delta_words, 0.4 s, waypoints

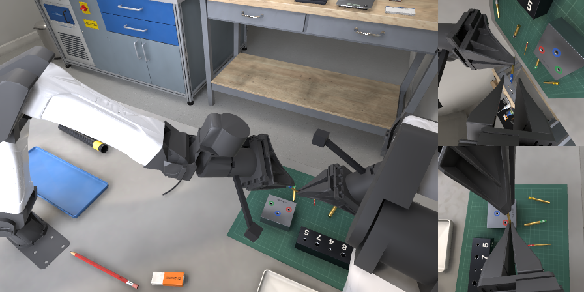R 157 477 335, -61 78 18, 26 -2 96, 3. L 121 460 344, 84 43 32, -53 77 36, 22. Camera 1404, -3 71 71, 100 4 0

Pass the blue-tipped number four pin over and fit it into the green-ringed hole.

R right 0 close 3 L right 0 tipaway 0 close 22
